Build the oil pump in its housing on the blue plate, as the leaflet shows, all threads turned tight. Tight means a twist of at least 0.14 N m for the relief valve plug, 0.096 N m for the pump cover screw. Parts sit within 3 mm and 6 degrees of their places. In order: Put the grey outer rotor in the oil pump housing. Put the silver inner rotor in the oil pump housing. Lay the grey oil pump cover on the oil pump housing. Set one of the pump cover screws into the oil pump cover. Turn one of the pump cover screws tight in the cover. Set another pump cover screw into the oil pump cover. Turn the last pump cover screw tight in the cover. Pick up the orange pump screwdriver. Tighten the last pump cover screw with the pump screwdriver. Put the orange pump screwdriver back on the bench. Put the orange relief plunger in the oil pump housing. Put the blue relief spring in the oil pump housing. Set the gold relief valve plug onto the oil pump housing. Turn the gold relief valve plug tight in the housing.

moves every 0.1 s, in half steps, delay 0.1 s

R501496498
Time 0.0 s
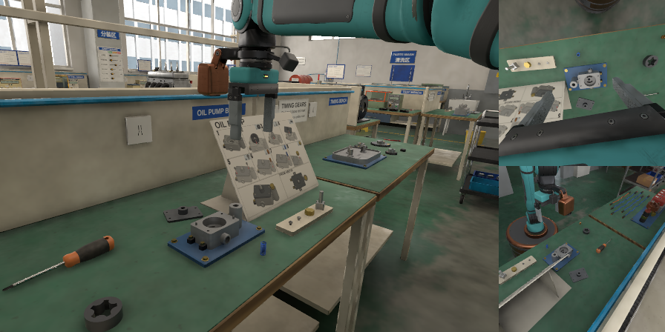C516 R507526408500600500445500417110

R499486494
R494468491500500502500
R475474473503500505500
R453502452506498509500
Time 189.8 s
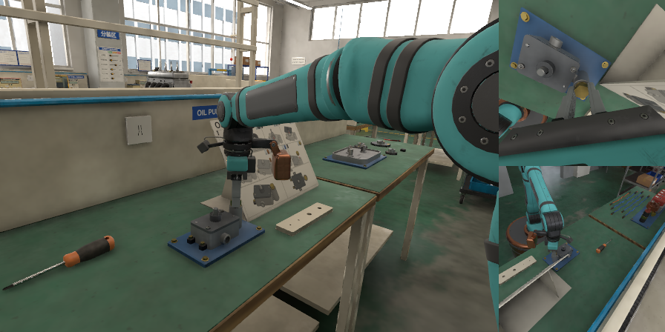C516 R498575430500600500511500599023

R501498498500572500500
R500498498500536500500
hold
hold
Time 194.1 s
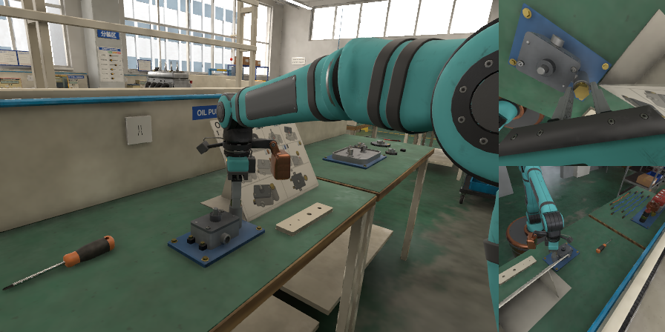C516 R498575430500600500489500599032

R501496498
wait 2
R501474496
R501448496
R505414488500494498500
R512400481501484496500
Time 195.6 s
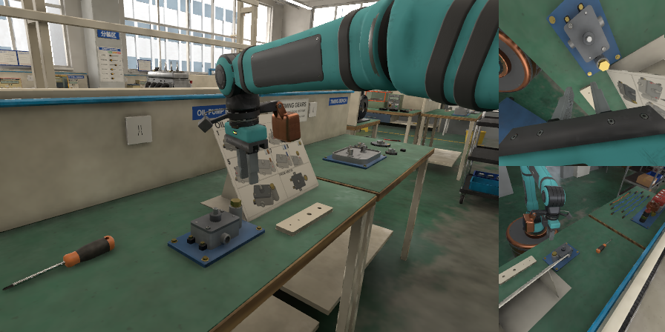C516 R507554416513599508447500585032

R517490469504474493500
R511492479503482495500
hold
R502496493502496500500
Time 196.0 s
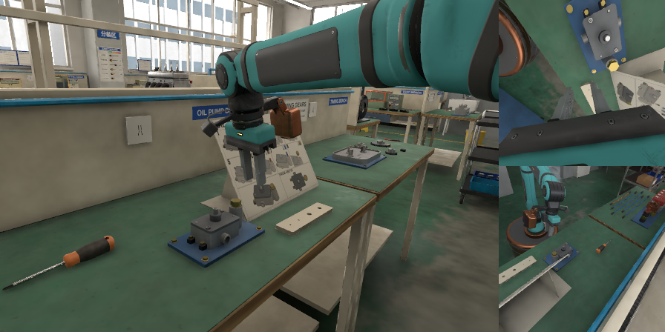C516 R510553411515598513435500576032

R501496498
hold
hold
hold
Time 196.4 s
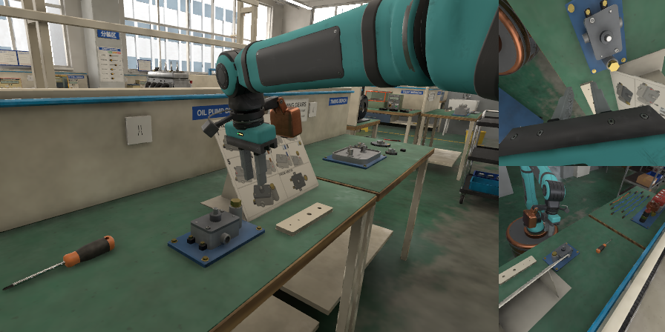C516 R510552411515598514434500575032

hold
hold
hold
hold
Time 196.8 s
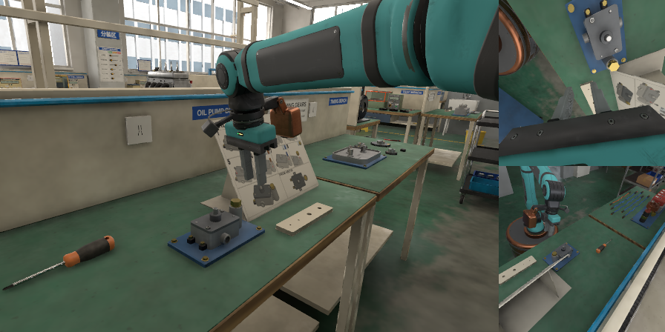C516 R510552411515598514434500575032

hold
hold
hold
hold
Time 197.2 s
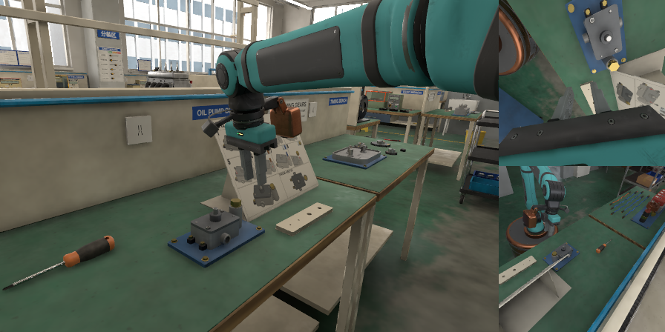C516 R510552411515598514434500575032

done
